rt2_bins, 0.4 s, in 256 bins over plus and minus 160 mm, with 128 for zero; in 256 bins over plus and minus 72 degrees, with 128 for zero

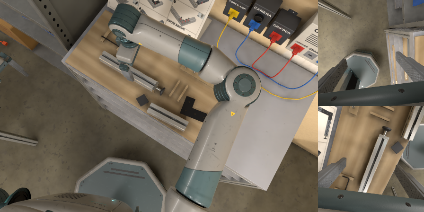R 601 -59 1007, 3 -5 -100, -98 19 -3, 128. L 422 332 1040, 0 0 -100, 91 -42 0, 128. Base. Camera 240 -182 1867, 24 2 -97, 15 -99 1

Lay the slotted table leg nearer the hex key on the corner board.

0 128 148 115 131 130 114 0 128 128 128 128 128 128 0 128 128 128
